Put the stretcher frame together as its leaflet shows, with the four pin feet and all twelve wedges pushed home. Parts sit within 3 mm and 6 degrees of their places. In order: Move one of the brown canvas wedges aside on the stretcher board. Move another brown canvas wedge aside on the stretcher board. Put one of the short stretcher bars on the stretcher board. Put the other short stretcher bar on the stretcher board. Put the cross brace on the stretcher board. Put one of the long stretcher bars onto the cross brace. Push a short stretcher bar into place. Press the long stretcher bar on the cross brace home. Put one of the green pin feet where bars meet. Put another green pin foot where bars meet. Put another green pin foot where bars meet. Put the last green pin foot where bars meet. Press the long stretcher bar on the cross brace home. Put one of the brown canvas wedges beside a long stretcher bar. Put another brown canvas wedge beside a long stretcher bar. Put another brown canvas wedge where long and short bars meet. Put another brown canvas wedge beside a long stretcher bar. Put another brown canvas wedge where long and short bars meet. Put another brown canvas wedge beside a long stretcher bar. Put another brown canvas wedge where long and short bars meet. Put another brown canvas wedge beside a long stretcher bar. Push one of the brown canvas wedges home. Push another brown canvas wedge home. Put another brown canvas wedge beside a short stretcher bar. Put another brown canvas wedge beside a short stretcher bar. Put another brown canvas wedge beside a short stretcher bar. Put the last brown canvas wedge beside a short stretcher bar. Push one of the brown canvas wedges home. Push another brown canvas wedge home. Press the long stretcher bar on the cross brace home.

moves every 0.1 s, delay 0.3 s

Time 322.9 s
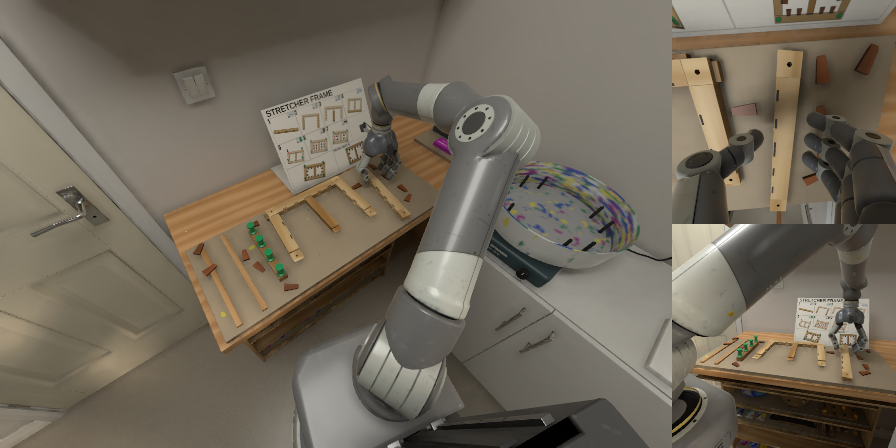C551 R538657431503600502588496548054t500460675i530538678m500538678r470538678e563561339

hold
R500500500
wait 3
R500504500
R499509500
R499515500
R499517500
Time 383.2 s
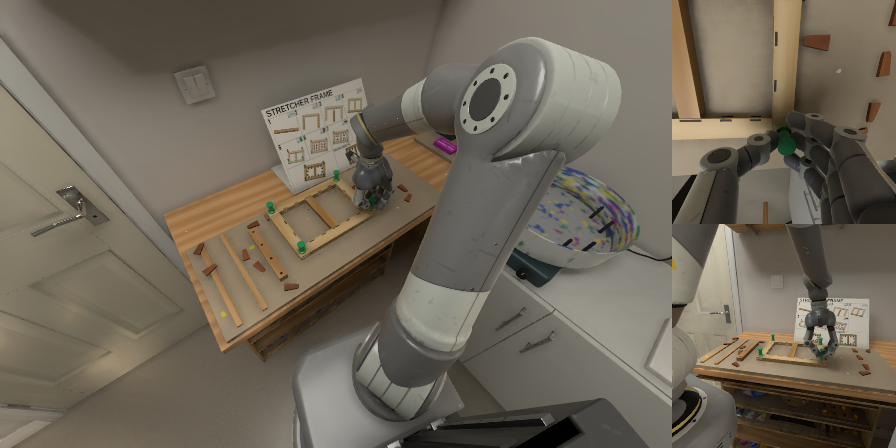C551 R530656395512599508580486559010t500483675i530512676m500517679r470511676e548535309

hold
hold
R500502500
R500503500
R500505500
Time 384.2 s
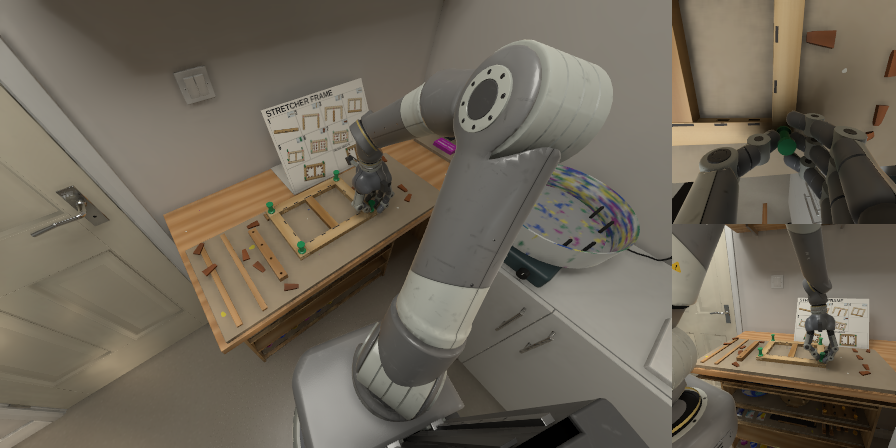C551 R530660395512599508580486559010t500483675i530512676m500517679r470511676e548536311

hold
Rt500503499m500494498
Rt500499500m500499500
Rt500498500i500502500m500501500r500502500
Rt500497500i500503500m500503500r500503500
Rt500496500i500505500m500504500r500505500
Rt500492500i500510501m500508499r500510501
Rt500491500i500511501m500507499r500511501
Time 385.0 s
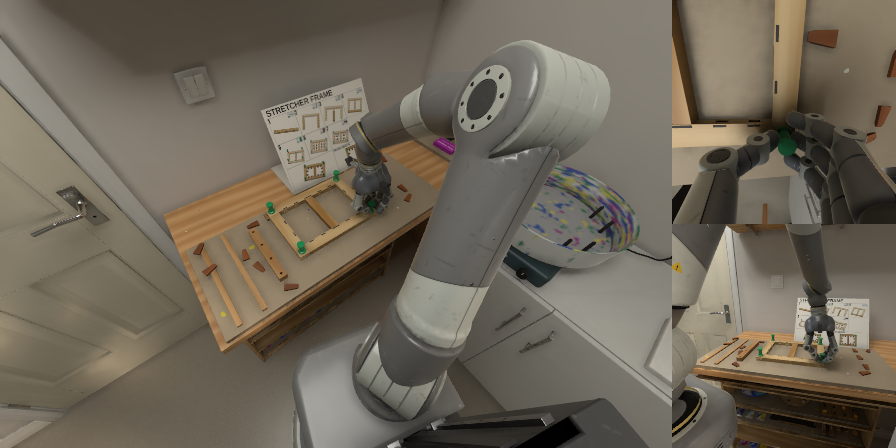C551 R530660395512599508580486559013t500482675i530512676m500518679r470511676e548536312

Rt500491501r500509501
Rt500492501i500505501m500502500r500505501
Rt500493502r500503501
R500499500t500494502
R500496500t500494502
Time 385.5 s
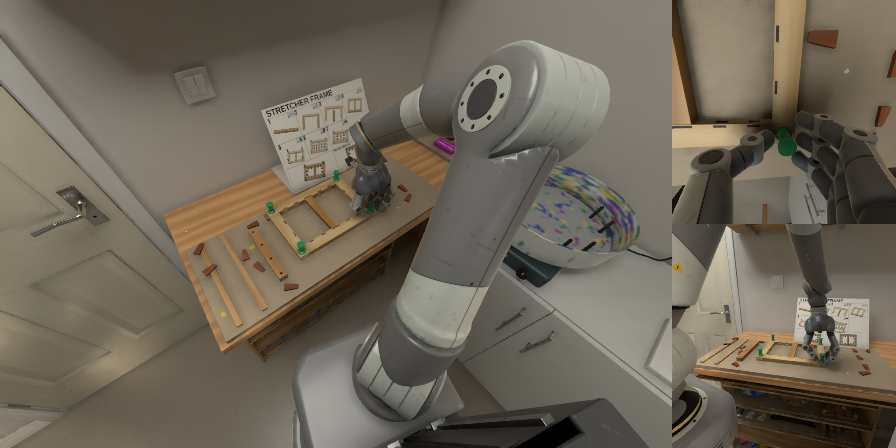C551 R530660395512599508580486559030t500474675i530524677m500527678r470524677e548536312

R500489500
R500480500t500501500
R500479500t500503499
R500484500t500504499
R500491500e501499496
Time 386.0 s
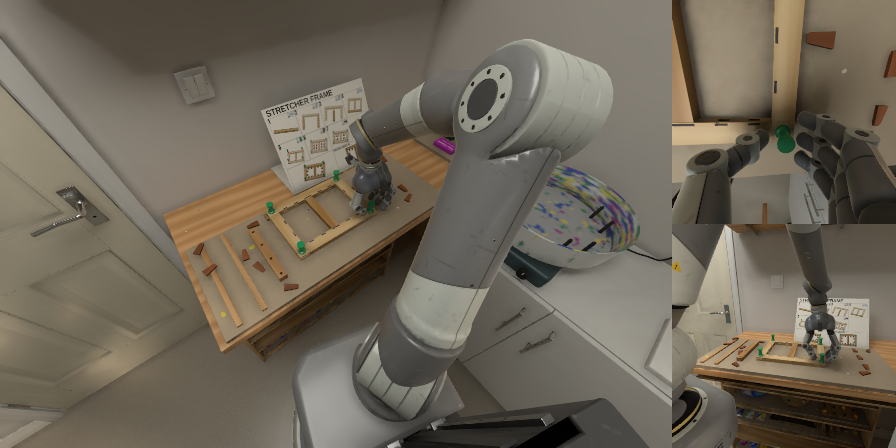C551 R530658395512599508580486559036t500467677i530526678m500527678r470526678e548535310

R500496500
hold
hold
hold
R501500500t500497502i500506502m500503501r500505502
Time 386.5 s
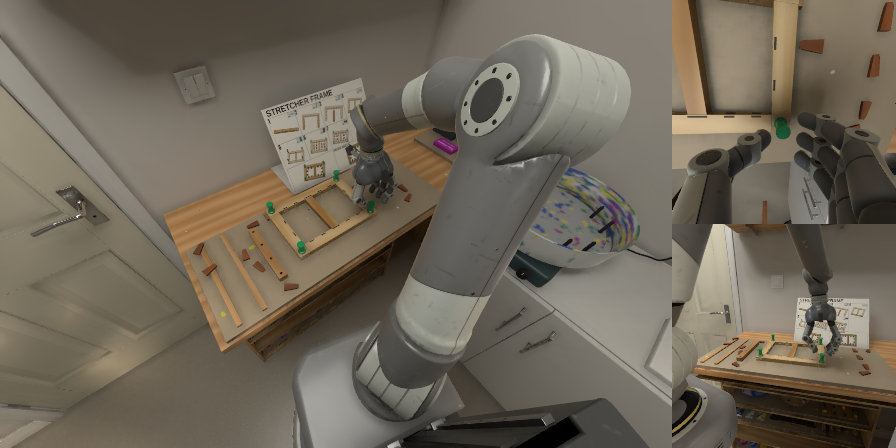C551 R530650395512599508579486559033t500471676i530526678m500527678r470526678e547533307

Rt500482506i500523504m500518505r500523504
Rt500459506i500563499m500537505r500563499
Rt500445499i500575488m500553499r500575488
Rt500454494i500564480m500543495r500564480
Rt500473494i500538479m500527494r500538479
Rt500487496i500519486r500521485
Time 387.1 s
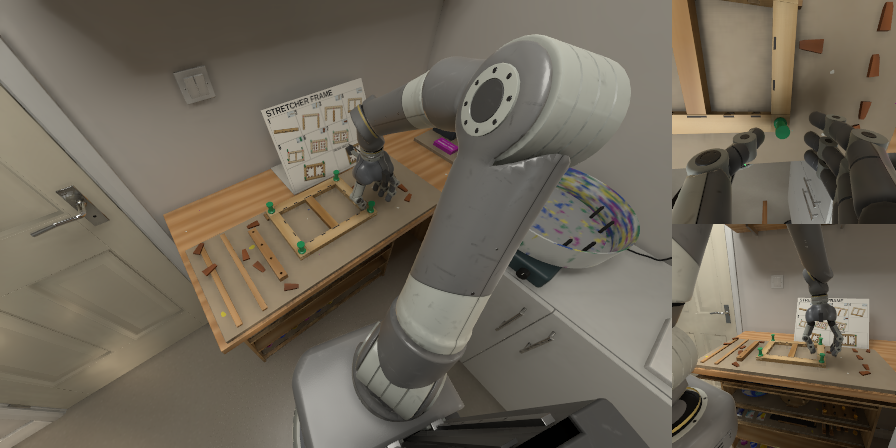C551 R530650395512599508580486559069t500454682i530554683m500546683r470554683e547533307

Rt500494498i500509492
Ri500509492
Rt500507499i500505495m500492500
R501500501t500512500m500488500
R503500503t500511499m500489499
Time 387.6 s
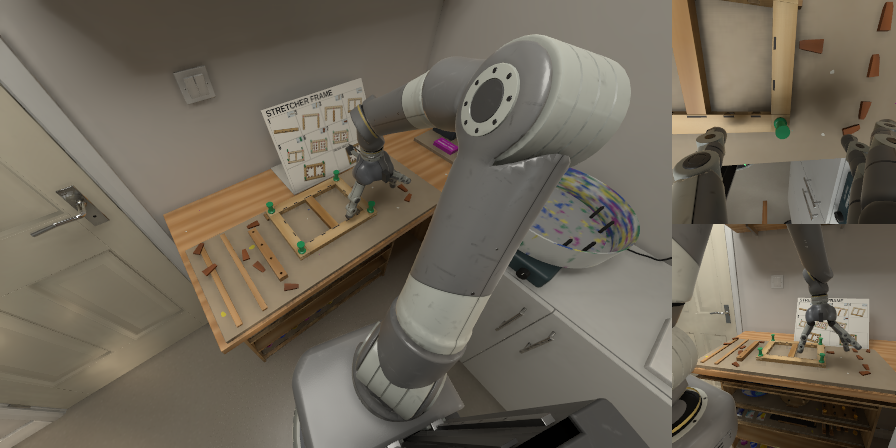C551 R530650395512599508580486559152t500409677i530620662m500590678r470624657e547533307

R505500505499500499500t500509499m500490499
R507501507498500499500t500507500m500489500
R508501509498500499500t500507500m500488500
R510501511498500499500t500507500m500487500
R510501511498500499500t500507499m500488500
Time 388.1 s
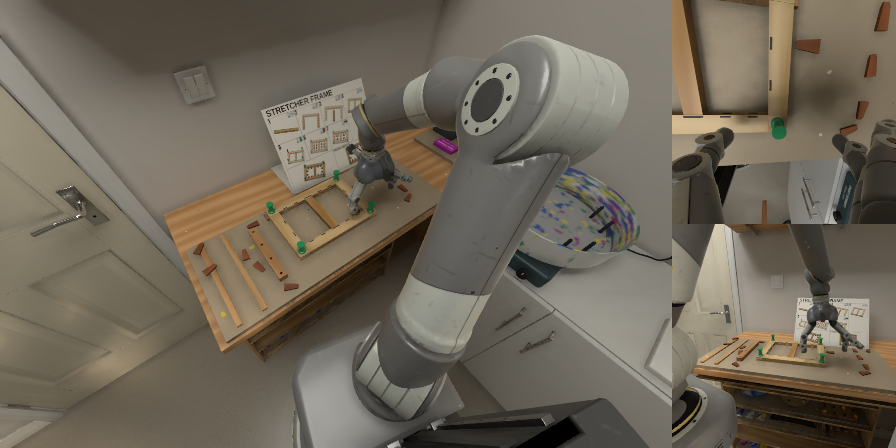C551 R532650396512599507579486559128t500422676i530619662m500574678r470625657e548535309

R510501510498501499500t500507499m500488500
R509501510498501499500t500508499m500488500
R510501510498500498500t500509500m500488497
R510501510498500498500t500510500m500488491
R510501511498500499500t500506501m500487485
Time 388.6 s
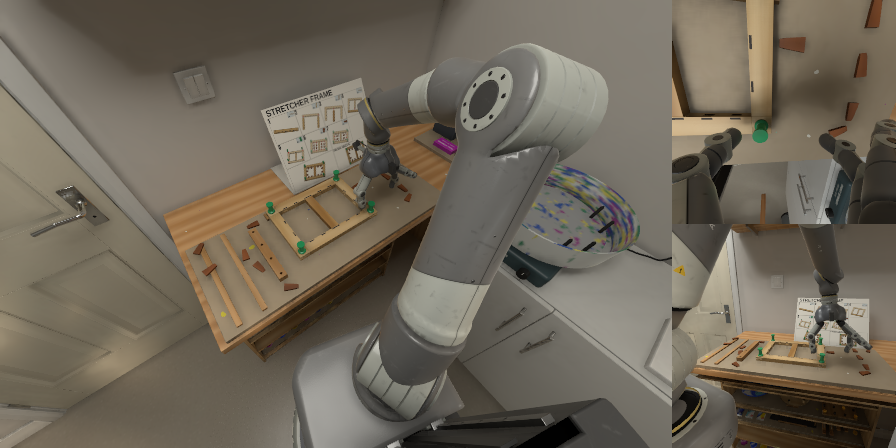C551 R536651401514599503580487559102t500431676i530619662m500557678r470625657e550538314

R511502511498500499500t500497500m500488486
R510502511498500498500m500489491
R511502511498500498500m500490497
R512502511499500498500m500494499e506509511
R512503510499500498500m500495500
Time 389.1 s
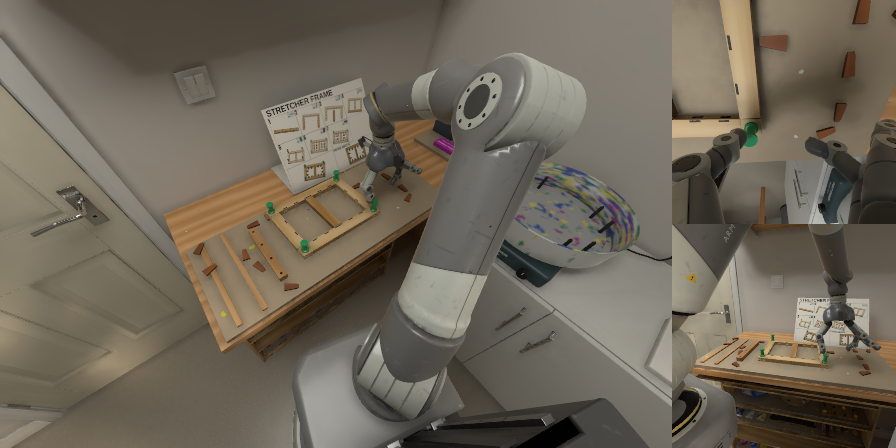C551 R542651407515599499580488559075t500437676i530619662m500535663r470625657e552542321

R512503510498500498500t500510501m500499499r500499500
R511503511498500498500t500514501i500503497m500496498r500497502
R510502511499500498500t500515501i500499501m500494497r500493506
R510501510499500498500t500512500i500496503m500493497r500492506
R509501509498500499500t500497500i500507494m500500502r500503498
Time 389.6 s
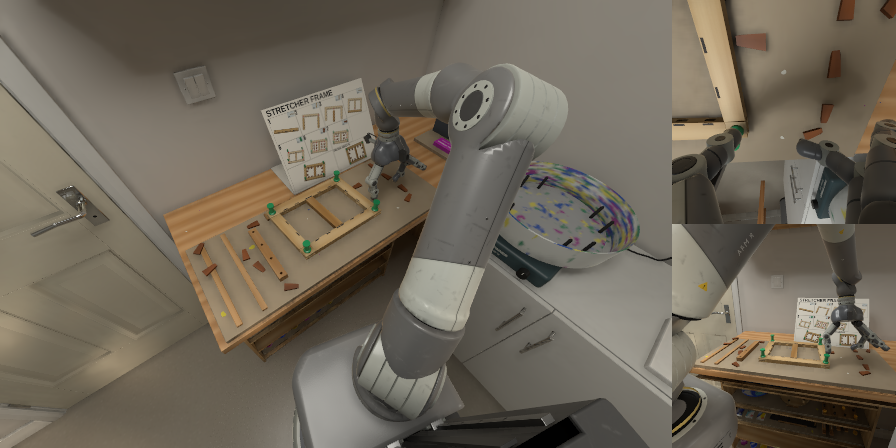C551 R547652413517598495580489559069t500433675i530619662m500525660r470624657e555547327

R508502508498500499500t500501500
R507503508499500499500t500497500
R505505506499500499500t500497500
R505505505499500499500t500494500m500501500
R505505505499500499500t500493500
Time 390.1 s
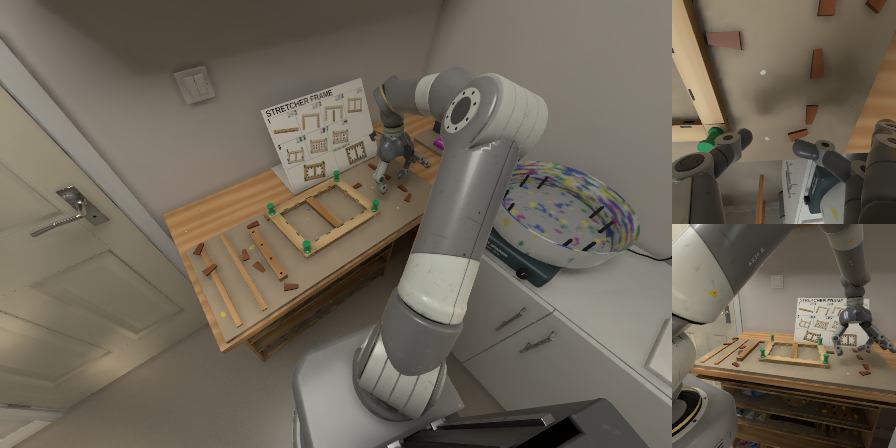C551 R552653418520598491580489559053t500445676i530621661m500521659r470623658e555552332

R505505505t500485500m500499499
R504506505499500499500t500491501i500498502m500495498r500498502
R505506505t500499501i500494505m500491496r500494505
R505506505t500505501i500490508m500492497r500490508
R505505505499500499500t500506501
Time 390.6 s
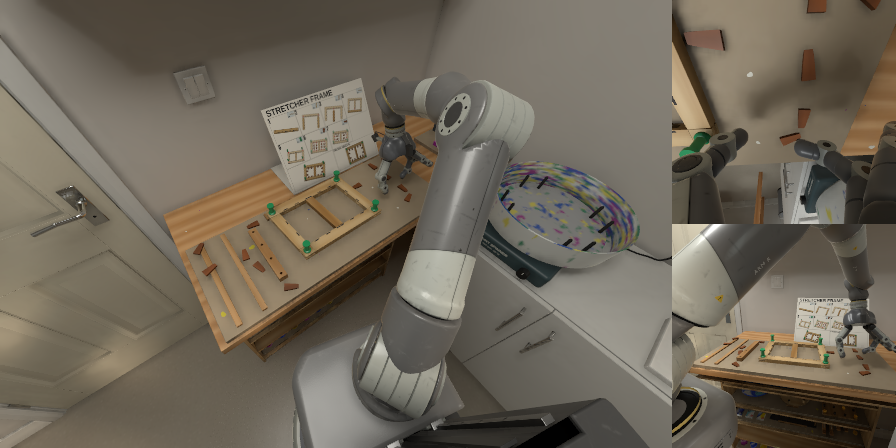C551 R555656421521597489580489560062t500437676i530624657m500522660r470624657e555555337

R505505505t500505500i500492506r500492506
R504506505499501500500t500505500i500492505r500492505
R505505505499501500500i500492505r500492505
R505505505499500499500i500492505r500492505
R504506505499500499500i500492505r500492505
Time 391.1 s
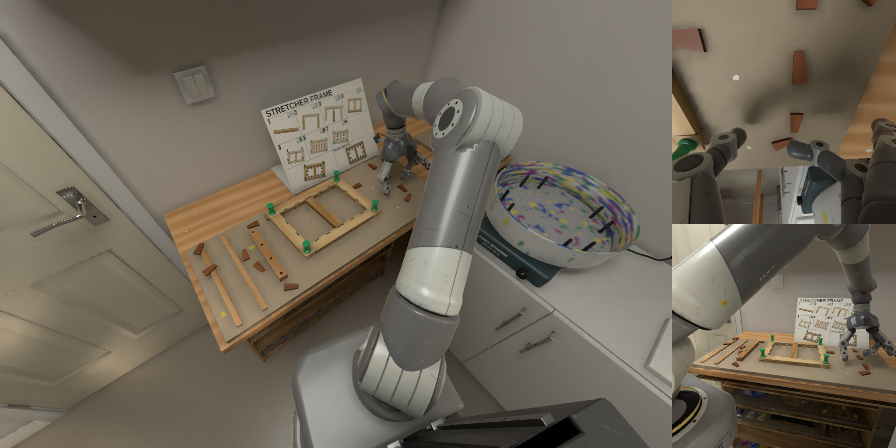C551 R558659424522597487580490560052t500438677i530613667m500513656r470613667e555560341

R504505505i500492504r500492504
R505505505499500499500r500495502
R505505504i500496502r500497501
R503505504i500496502r500496502
R503502502500500500500
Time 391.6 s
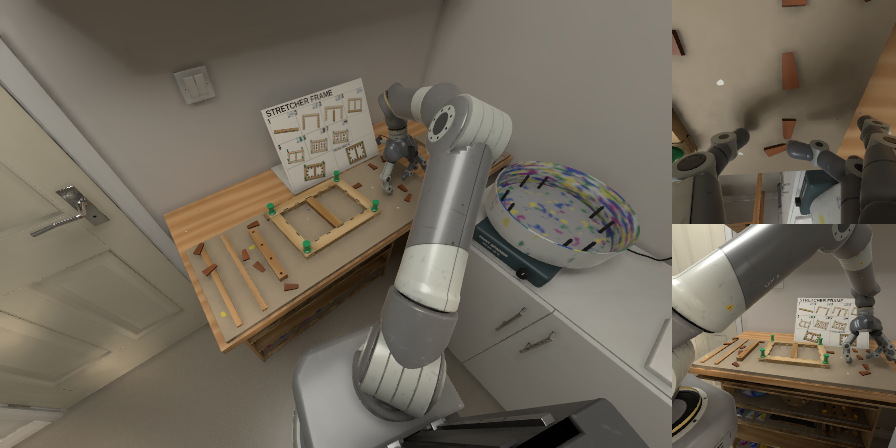C551 R561662427523596485580490559049t500441677i530600674m500513656r470599674e555564345

R502502501
R501502501
Rt500501500i500499500
hold
hold
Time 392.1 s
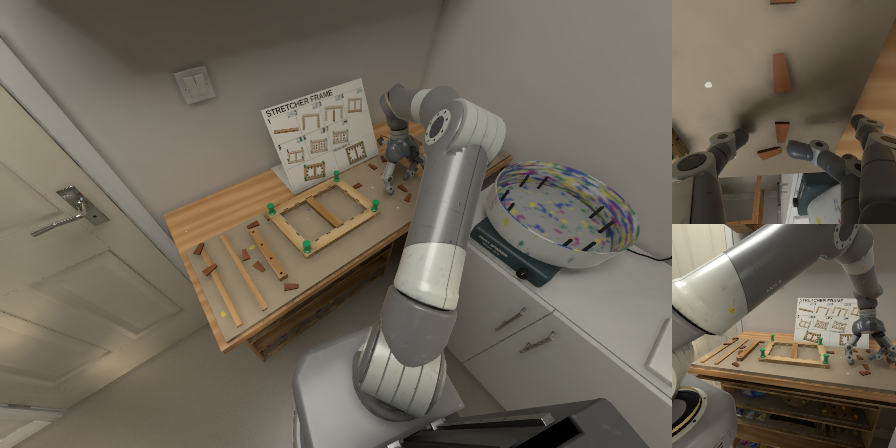C551 R562663428523596484580491559051t500439677i530595676m500513656r470595676e555566346

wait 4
R500505500t500499500m500502501
R500509500t500498500m500503501e504503501
R500515500t500497500m500504502e505505501
R500521500501499499500t500496500i500501499r500501499
R500522500t500495500i500503499m500502501r500503498
R500522500501500496500t500493501i500506497m500499501r500505497
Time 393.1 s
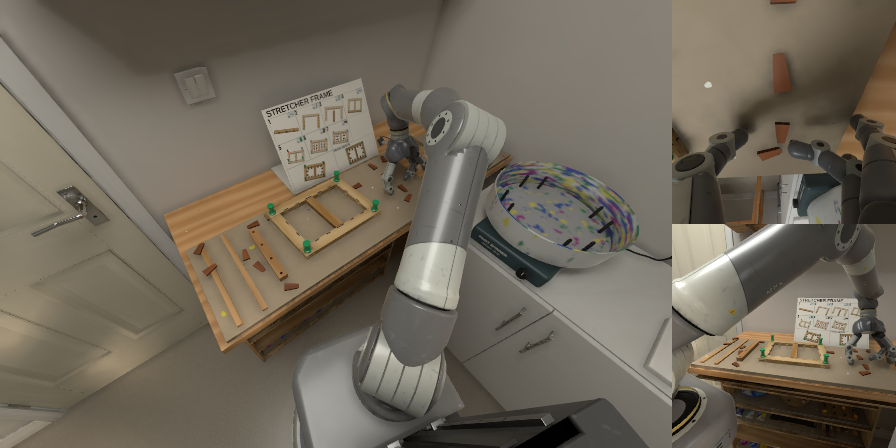C551 R562664429522596484580492559053t500439676i530594676m500515657r470595677e556567347

Ri500508496r500508496
Rt500494502i500508496m500498500r500508496
R499520499i500507497r500507497
Ri500504498r500504498
Ri500502499r500502499
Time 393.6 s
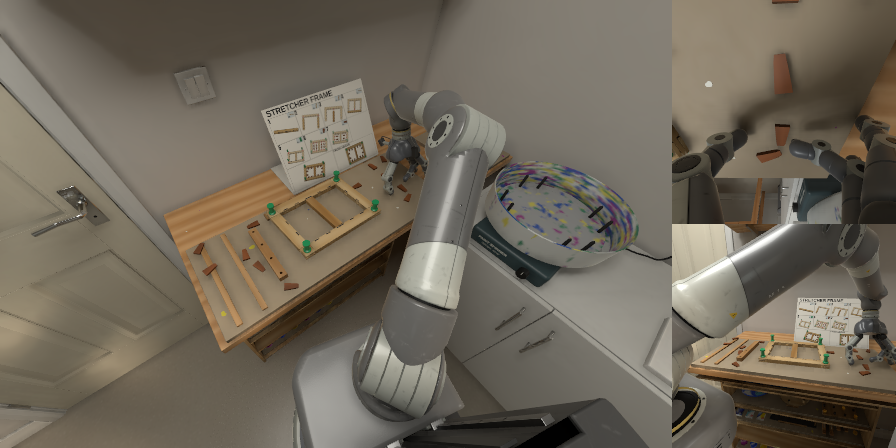C551 R562665429518597482579496561054t500439675i530601673m500516659r470601673e557569348

Ri500501499r500501499
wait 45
Rm500503500
Rt500493502i500501500m500504500r500501500
hold
hold
hold
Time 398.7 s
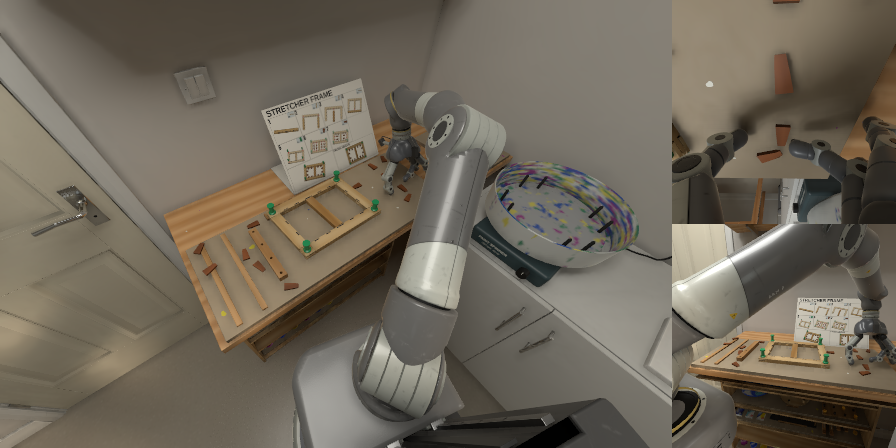C551 R562665429518597482580497561054t500439675i530607670m500517659r470607670e557569348

Ri500501499r500500499
hold
Ri500500499r500499500
Ri500499500
hold
hold
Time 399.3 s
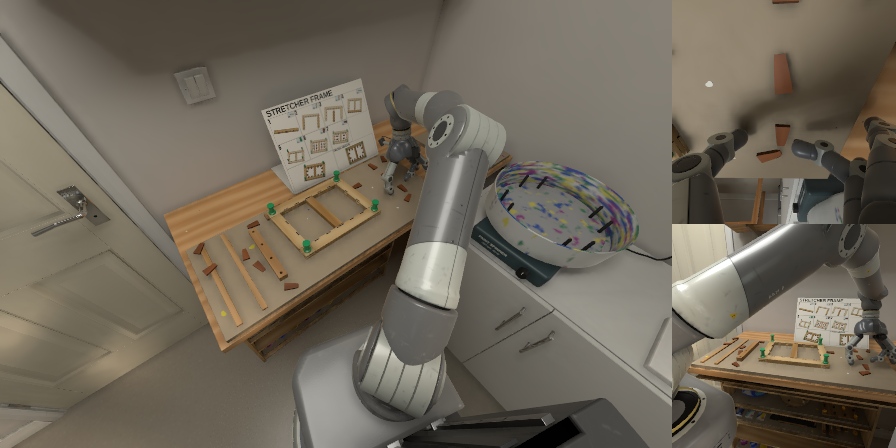C551 R562665429518597482580497560057t500439675i530609669m500519659r470608669e557569348

hold
Rr500501500
hold
hold
hold
Rr500499500
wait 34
R499519499
R499516499
R499511499
R499504499
R499500499
R499498499
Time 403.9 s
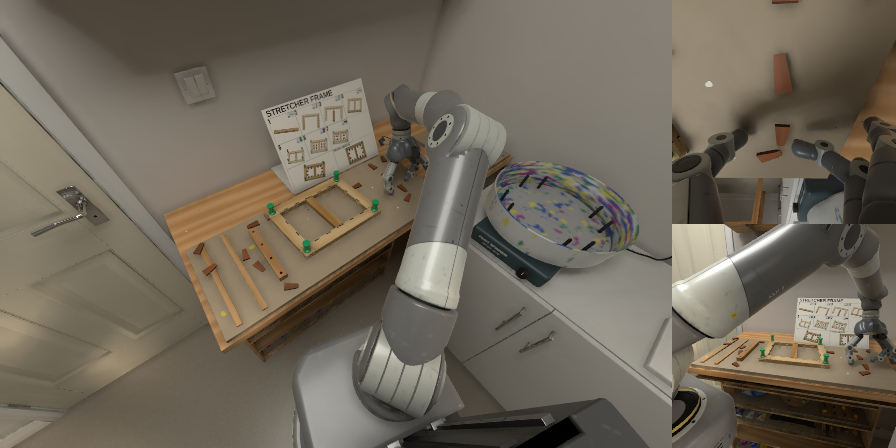C551 R562665429518597482580496560057t500439675i530608669m500519659r470607669e557569348

R499498499t500495500
hold
R500500500
hold
Rt500497499i500517488m500503501r500517487
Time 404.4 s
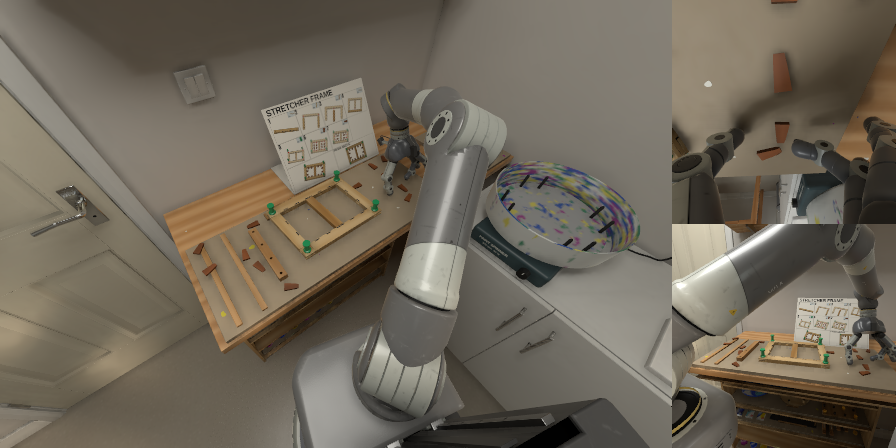C551 R563663428523596484579491560063t500433677i530608669m500519659r470607669e555566346

Rt500505499
Rt500507499m500503501
R499501500t500508500r500505496
R499502500500501500500r500502499
R499502501t500505500
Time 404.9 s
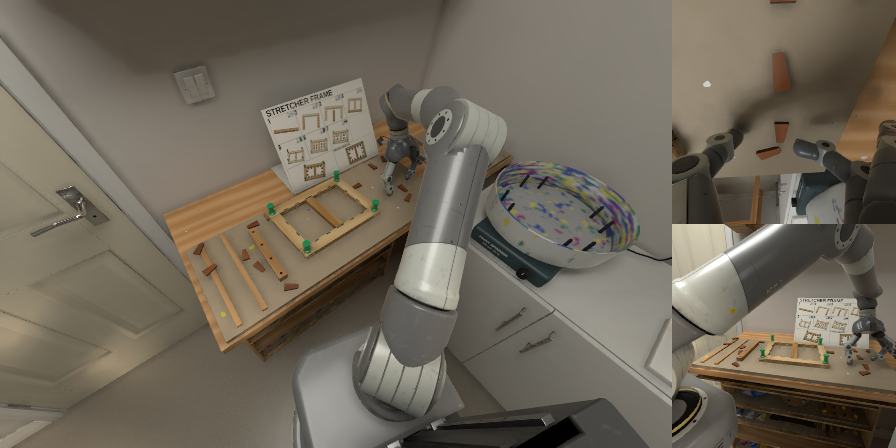C551 R562663428524596484579490560064t500434676i530623659m500522659r470622659e555566346

Rt500504500
R500502500t500503500
Rt500502500
Rt500501500
hold
Rt500495500
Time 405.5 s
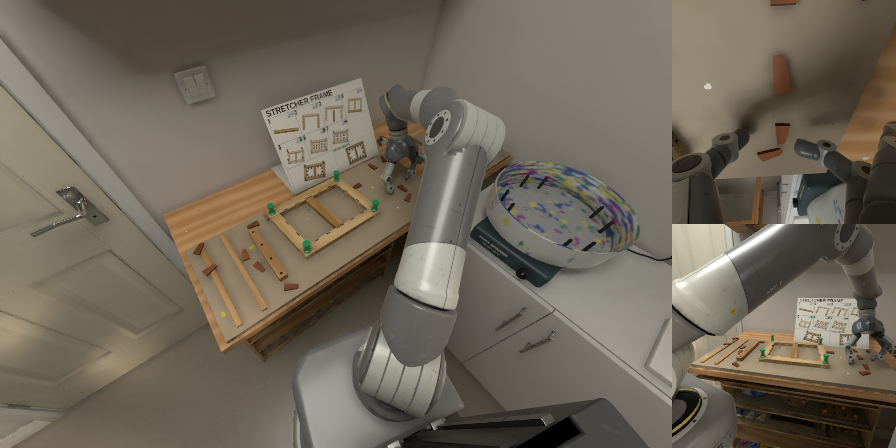C551 R562664428523596484580491559058t500441675i530624657m500522660r470625657e555566346

Rt500491501i500499501m500497499r500497502
Rt500492501i500496504r500493506
Ri500494505r500493506
Ri500494505r500493506
Ri500495504r500492506
Ri500494504
Rr500496503
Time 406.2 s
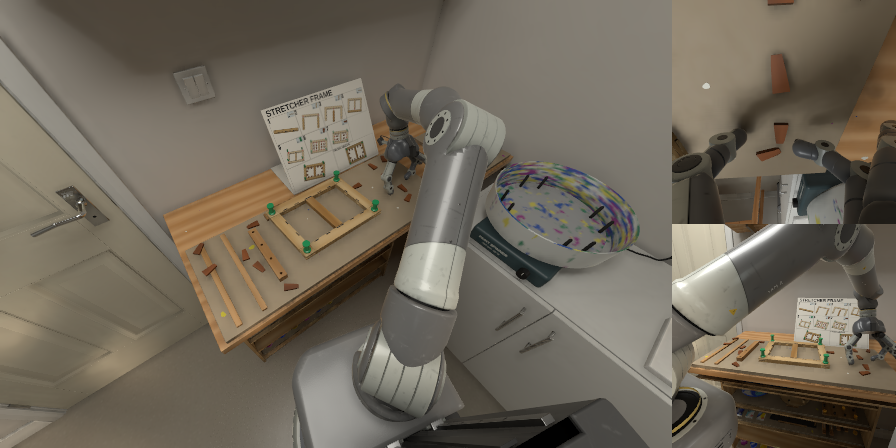C551 R562664429523596484580491559059t500438676i530620661m500520659r470618662e555566346

Ri500495503r500496502
Ri500495503
Rr500498501
Ri500497502r500499501
hold
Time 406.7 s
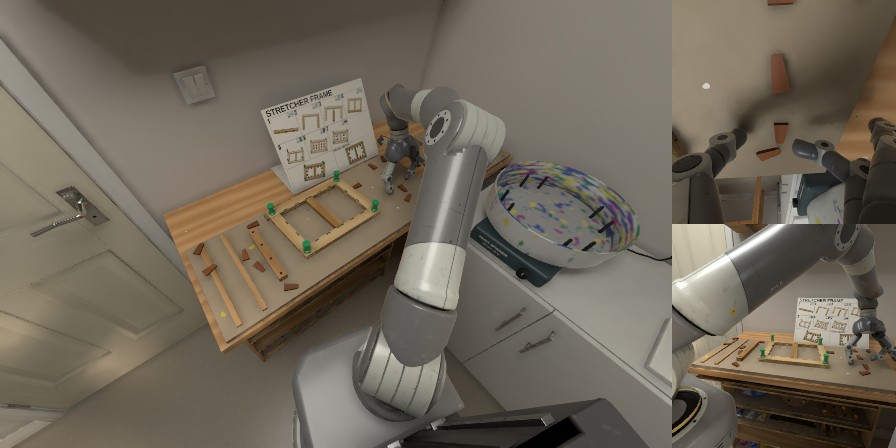C551 R562664429523596484580491559059t500438676i530612667m500520659r470609669e555566346

R499505499
R499509499
R499515498
R499521498501501499500
R499522498501501498500
R499522499
hold
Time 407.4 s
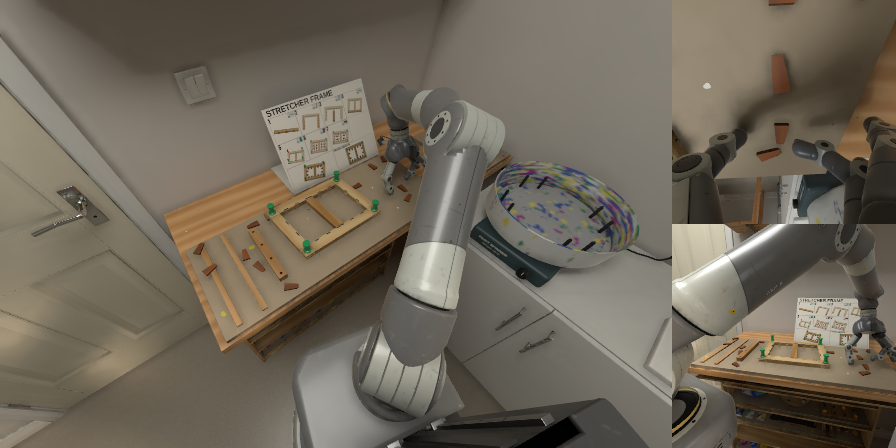C551 R562664429521596483580492559058t500439676i530608669m500520659r470608670e556568347

hold
hold
R500520500
hold
hold
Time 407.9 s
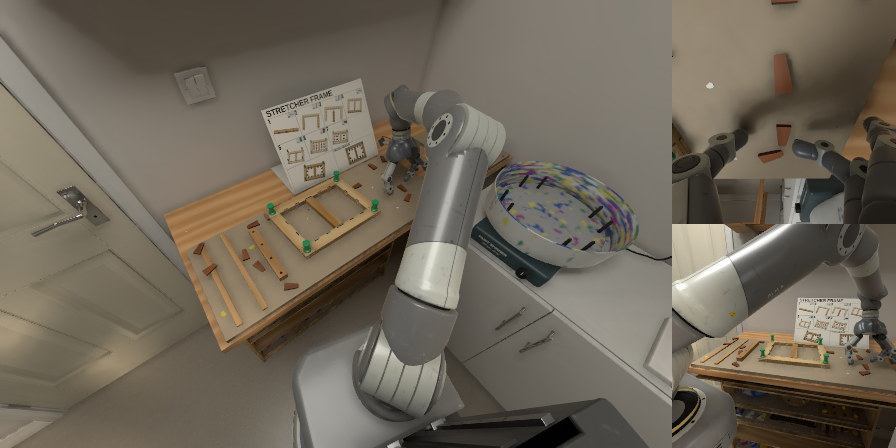C551 R562665429518597482581496559057t500440675i530608669m500520659r470608670e557569348

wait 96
R499519499
R499517499
R499514499
R500507499
R500501499
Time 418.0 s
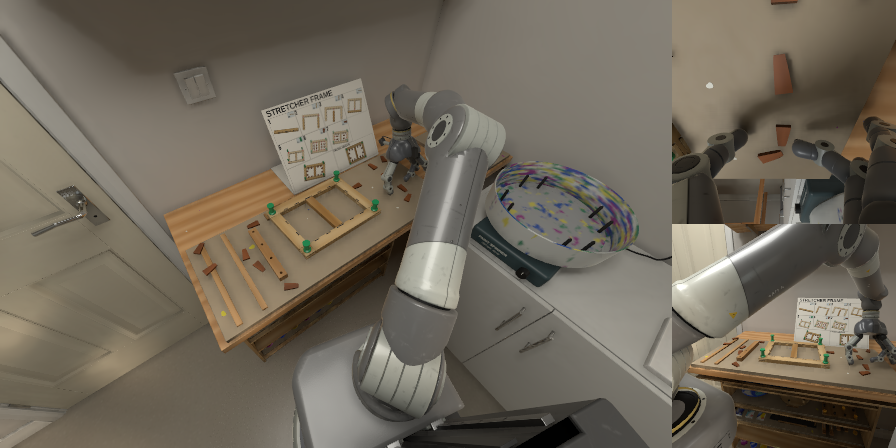C551 R562665429517597482581497559057t500439675i530608669m500520659r470608670e557569348

R499498499
R499498499e499495497
hold
hold
R500500500
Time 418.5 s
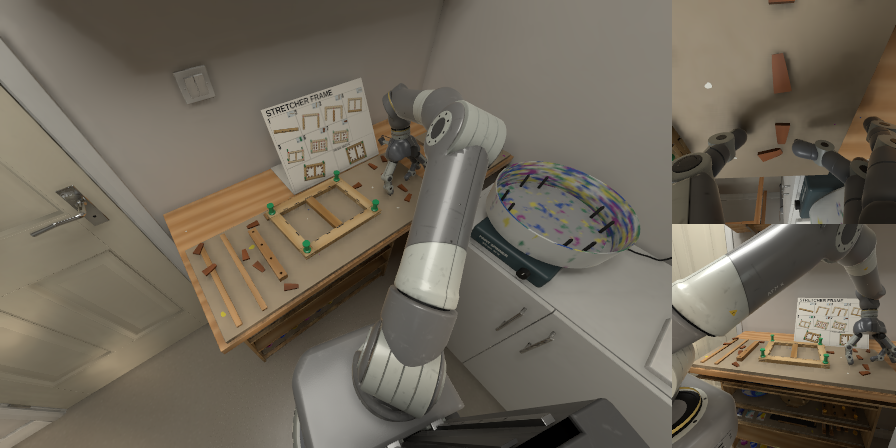C551 R562664428521596483581492559061t500435676i530608669m500520659r470608670e556566346

hold
hold
R500501500
Rt500498499i500517488m500503501r500517487
R499502501t500507499
